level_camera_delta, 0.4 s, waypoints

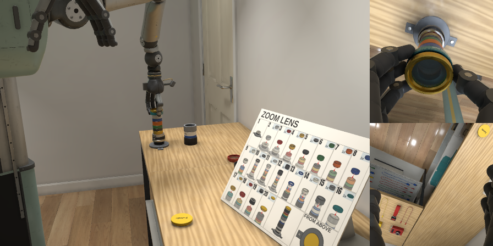R -216 15 751, 0 100 0, 77 0 64, 126, tips 0 -75 145, 23 74 147, 0 74 147, -23 74 147. L -141 354 1651, -1 100 1, 39 1 -92, 49, tips 0 31 144, 23 -28 146, 0 -36 146, -23 -25 145. Base. Camera 1363, -1 24 97, 100 5 0

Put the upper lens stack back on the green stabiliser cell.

R501500501500500500500 L500511498499500500485t500474491i500513497m500517497r500510497 B500500500
